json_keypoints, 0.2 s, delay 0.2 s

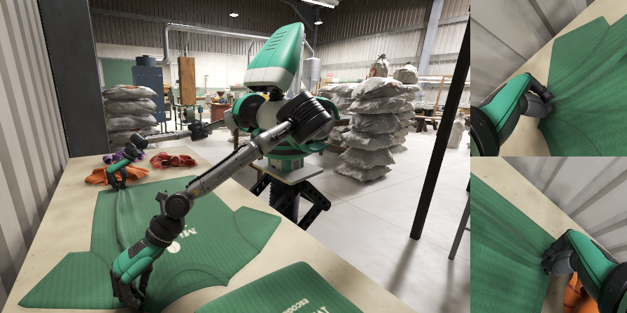R 673 -278 838, 0 0 -100, 100 -1 0, 0, tips 16 35 125, 22 50 126, 3 46 124, -12 47 122, -28 48 109. L 672 328 839, 0 0 -100, -100 0 0, 0, tips 15 -36 125, 21 -51 126, 6 -51 126, -13 -47 122, -28 -49 109. Base. Camera 678 774 1268, -47 -84 -29, -88 48 1
{"right": {"points": [672.6, -278.4, 958.3, 663.2, -278.4, 838.2, 683.2, -278.6, 838.3], "thumb": [16.0, 35.0, 125.0], "index": [21.6, 50.3, 125.6], "middle": [2.6, 46.1, 124.3], "ring": [-12.4, 46.9, 122.0], "little": [-27.8, 48.5, 109.2]}, "left": {"points": [671.6, 327.8, 958.7, 661.9, 327.9, 838.6, 681.9, 327.9, 838.7], "thumb": [15.5, -36.1, 125.4], "index": [21.4, -51.1, 125.9], "middle": [5.9, -50.9, 125.9], "ring": [-12.6, -47.1, 122.2], "little": [-27.8, -48.7, 109.2]}, "base": [0.0, 0.0, 0.000]}

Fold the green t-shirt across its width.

{"right": {"points": [668.2, -280.1, 1000.7, 663.6, -280.0, 880.4, 683.6, -280.2, 881.3], "thumb": [20.9, 77.2, 102.7], "index": [17.7, 26.6, 113.7], "middle": [5.5, 38.0, 119.7], "ring": [-12.4, 47.0, 122.0], "little": [-27.7, 48.4, 109.2]}, "left": {"points": [668.2, 328.6, 1001.5, 662.8, 329.3, 881.2, 682.8, 329.3, 882.0], "thumb": [20.1, -78.4, 102.7], "index": [18.3, -26.5, 113.7], "middle": [4.9, -38.4, 119.1], "ring": [-12.4, -46.5, 121.9]}, "base": [0.1, 0.0, 0.000]}
